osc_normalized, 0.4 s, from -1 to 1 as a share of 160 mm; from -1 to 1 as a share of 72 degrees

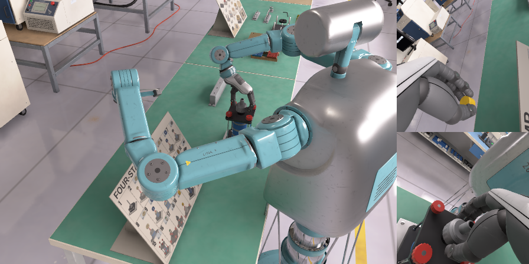R 432 -71 1003, 0 0 -100, -98 -21 0, 45, tips 15 17 124, 24 77 125, 6 77 126. L 511 383 1117, 0 0 -100, -94 34 0, 13, tips 15 -31 124, 24 -57 125, 6 -61 125. Base. Camera -309 844 1783, 58 -54 -62, -68 -74 0

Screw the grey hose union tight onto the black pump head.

[0.000, 0.000, 0.000, 0.000, 0.000, 0.000, 0.54, 0.000, 0.032, -0.006, 0.000, -0.025, -0.006, 0.000, -0.039, 0.000, 0.000, 0.000, 0.000, 0.000, 0.000, 0.000, 1.00, 0.000, 0.000, 0.000, 0.000, 0.000, 0.000, 0.000, 0.000, 0.000, 0.000, 0.000, 0.000]
